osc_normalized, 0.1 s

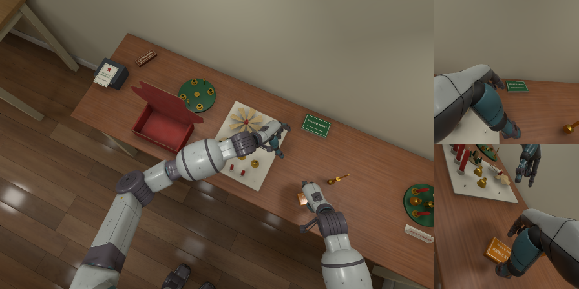R 766 -189 851, 15 -14 -98, 71 71 1, 51, tips 21 9 153, 21 107 154, 9 54 93. L 890 26 943, 18 -65 -74, -96 -26 0, 72, tips 22 5 153, 21 -121 155, 8 -54 93. Base. Camera 435 67 2057, 24 16 -96, 56 -83 0

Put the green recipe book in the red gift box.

[0.003, -0.002, -0.037, 0.000, 0.000, 0.000, 0.15, 0.000, 0.000, 0.000, 0.000, 0.000, 0.000, 0.000, 0.000, 0.000, 0.000, 0.000, 0.000, 0.000, 0.000, 0.000, -0.22, 0.000, 0.000, 0.000, 0.000, 0.000, 0.000, 0.000, 0.000, 0.000, 0.000, 0.000, 0.000]
